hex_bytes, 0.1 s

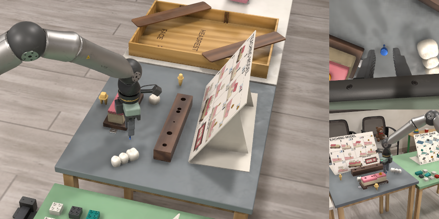R -82 1150 1362, -1 100 0, 25 0 -97, 31. Base. Camera 1979, 2 62 79, 100 -3 0

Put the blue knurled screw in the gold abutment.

8007FF823800800800B84800800800
